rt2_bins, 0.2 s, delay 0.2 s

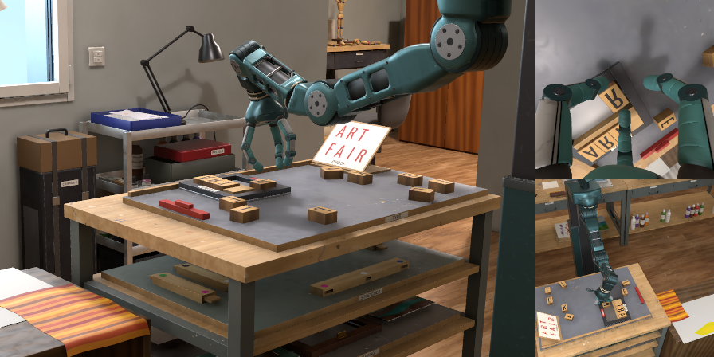R 600 -82 947, -33 6 -94, -42 88 21, 55, tips 0 -33 152, 32 18 152, -33 19 152. Base. Camera -729 1382 1347, 66 -72 -22, -73 -68 3

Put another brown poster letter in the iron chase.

0 131 98 129 145 105 123 163 128 128 128 128 128 128 128 128 128 128 128 128
